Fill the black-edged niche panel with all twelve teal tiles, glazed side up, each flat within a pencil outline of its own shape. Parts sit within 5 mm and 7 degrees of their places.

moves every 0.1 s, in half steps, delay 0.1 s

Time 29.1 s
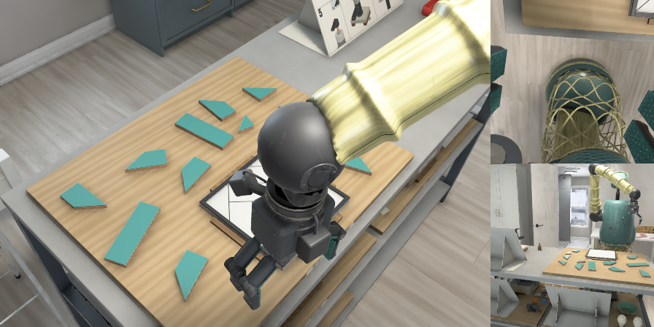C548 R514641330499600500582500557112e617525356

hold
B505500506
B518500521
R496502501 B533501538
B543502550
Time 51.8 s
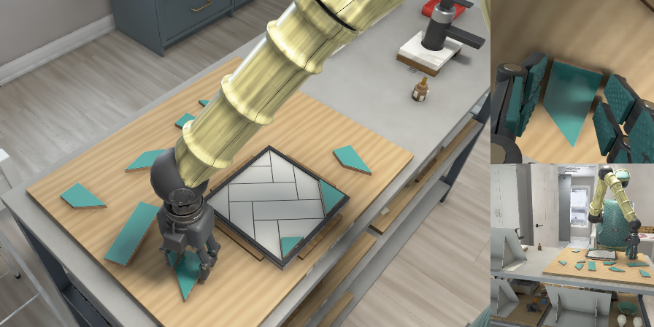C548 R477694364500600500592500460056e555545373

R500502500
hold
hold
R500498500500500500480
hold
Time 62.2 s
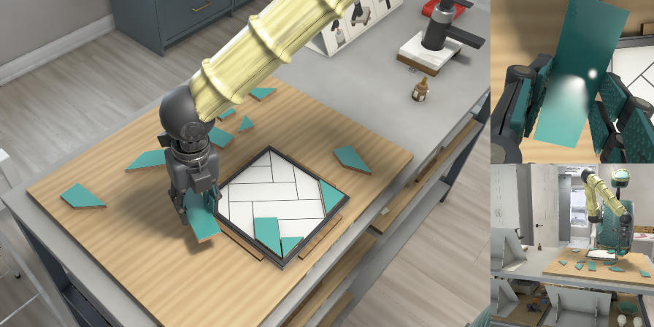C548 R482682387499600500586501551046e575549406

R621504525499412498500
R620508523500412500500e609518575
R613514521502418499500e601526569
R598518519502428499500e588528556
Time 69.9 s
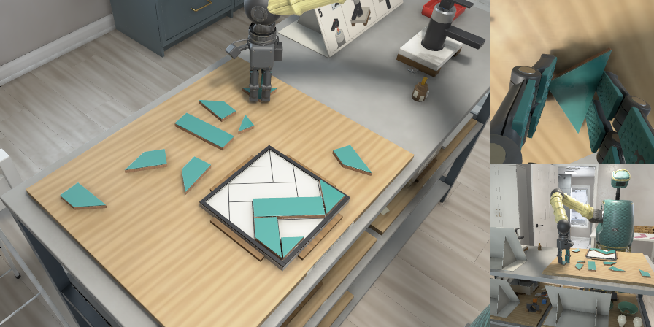C548 R511694488500600500500500600041e615588452

R500492500
R500478500
R498462491500504500500
R496450477500510500500e509472489
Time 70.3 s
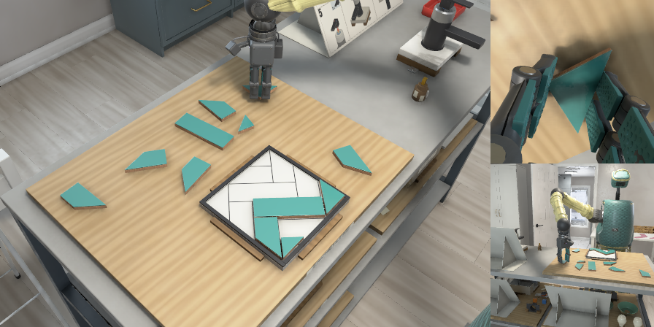C548 R511691488500600500501500600040e616587451

R488452452502522499500e503464485
R480466425502536499500
R472480403500548500500
R470490389499554498500e467450465
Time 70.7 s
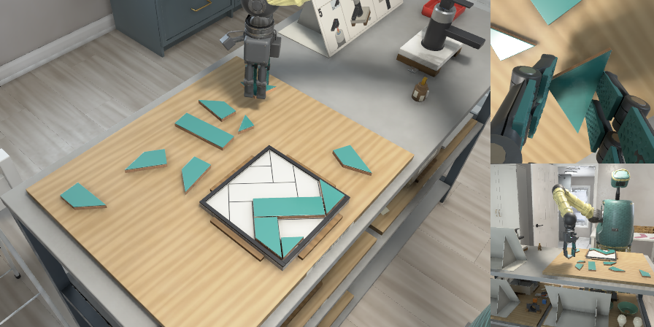C548 R508683476500600501521499598040e616579448

R469496384499556498500e462450462
R470500386500556500500e457448456
R471498383498556501500e451448449
R471498383497558500500e447448445
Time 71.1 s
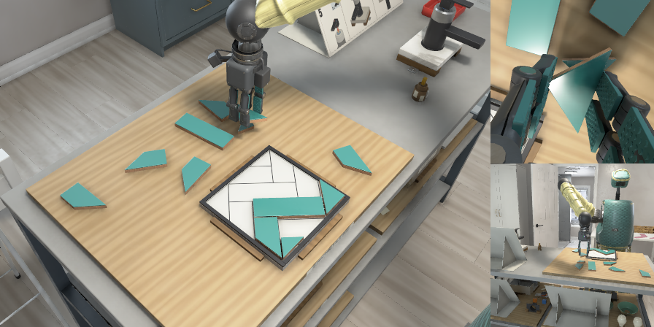C548 R501683451499600501560500580040e607567439

R471498383499558498500e442448439
R469498384499556498500e437450433
R469502384500558500500e435452427
R469508384500558500500e432458421
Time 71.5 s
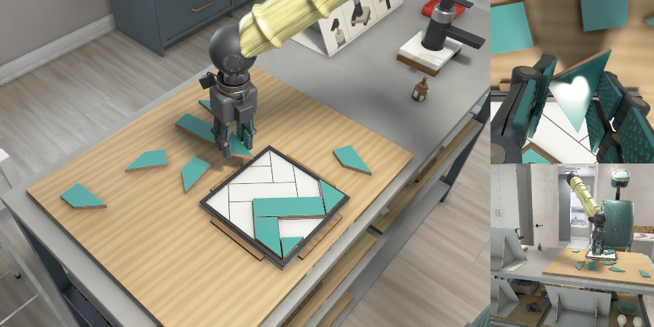C548 R495683426500600500588500548040e595556425

R472514390498554501500e434466423
R475516403497546500500e439474429
R481514429498534501500e453484445
R489514459500520500500
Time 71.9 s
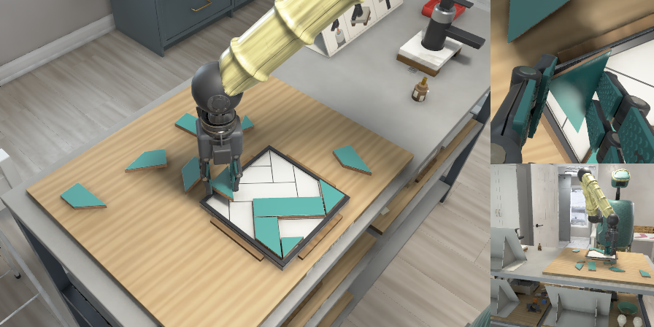C548 R489686404500600500599500512040e580548408

R496510483500510500500
R499502496
hold
hold
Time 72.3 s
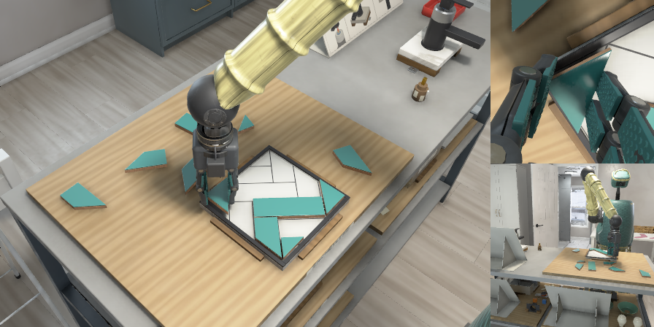C548 R488687400500600501600500505040e575547403

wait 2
R500500500
hold
R500500500
hold
R500500500
hold
R500500500
R500502500
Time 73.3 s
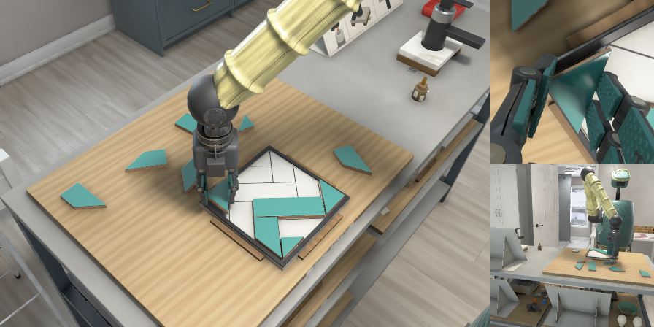C548 R488688400500600501600500505040e575547403

R500506497
R500508497
R499510498
R500512500
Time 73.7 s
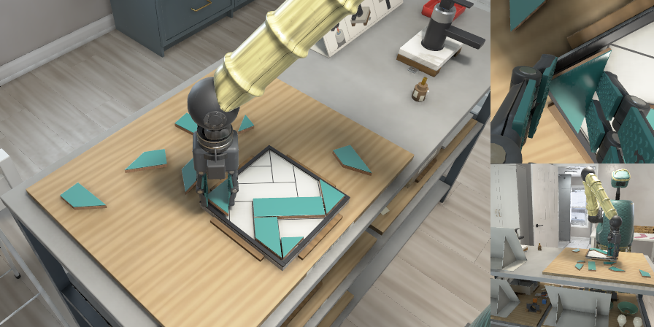C548 R488689400500600501600500505040e575547403

R500512500
R500508500
hold
R500500500
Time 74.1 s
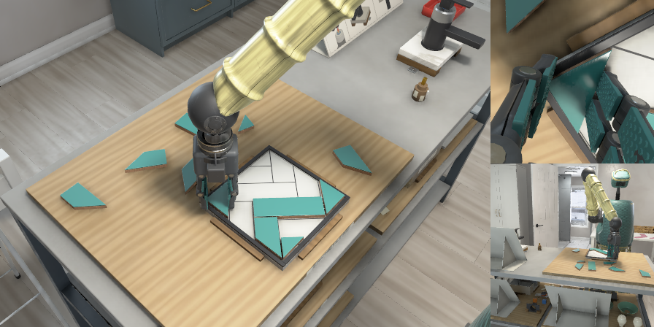C548 R488691400500600501600500505040e573548403

hold
hold
R499500498500500500512
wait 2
R502500499
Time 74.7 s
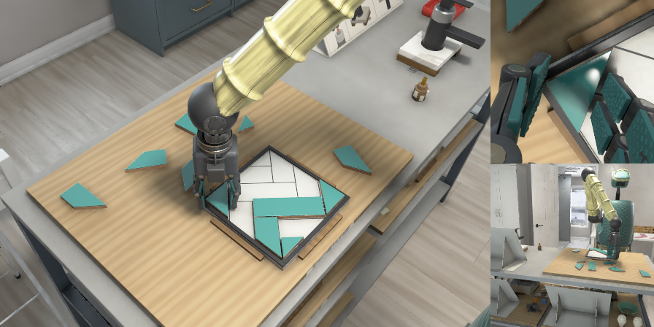C548 R488691400499600500600501505052e573548403

hold
hold
hold
R500490500500500500504
R497480500
